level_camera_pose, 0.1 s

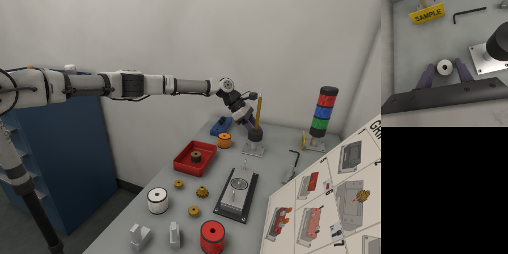R 262 384 727, 60 74 -31, -47 0 -88, 50. Base. Camera 409, -1 44 90, 100 2 0
R566596432560574469453500412050 B500500500

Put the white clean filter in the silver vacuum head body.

R566596432560574469454500411010
